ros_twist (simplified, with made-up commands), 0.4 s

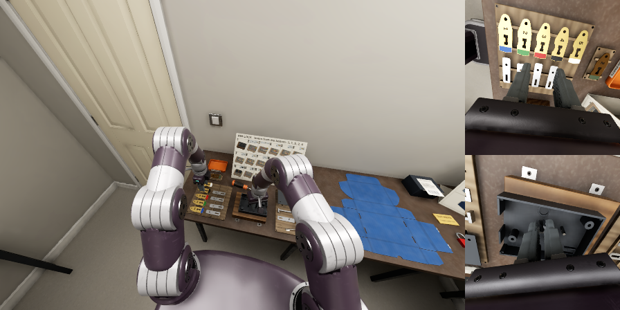R 437 -13 967, 1 1 -100, -39 92 0, 13. L 459 278 1031, 0 0 -100, 100 2 0, 38. Base. Camera 23 19 1745, 69 15 -70, 22 -98 0

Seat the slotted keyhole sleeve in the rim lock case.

right_twist: {linear: {x: -0.024, y: -0.006, z: -0.003}, angular: {x: -0.01, y: 0.00, z: -0.83}}
right_gripper: {position: 0.000}
left_twist: {linear: {x: 0.000, y: 0.000, z: 0.000}, angular: {x: 0.00, y: 0.00, z: 0.00}}
left_gripper: {position: 0.038}
cmd_vel: {linear: {x: 0.000, y: 0.000}, angular: {z: 0.000}}
